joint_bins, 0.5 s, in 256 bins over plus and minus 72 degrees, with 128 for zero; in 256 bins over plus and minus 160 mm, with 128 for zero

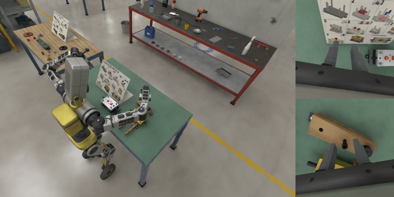R joints 88 30 -97 69 -89 82 0, 552 -192 935, 0 0 -100, 63 -77 0, 37. L joints 100 87 -65 120 -83 92 23, 389 358 1170, 49 -10 -87, -21 -98 0, 28. Torso joints 437. Base. Camera -158 -758 2108, 51 39 -77, 67 -74 7

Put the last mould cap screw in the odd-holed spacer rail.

128 128 128 128 128 128 128 0 128 128 128 128 128 128 128 64 128 128 128 128
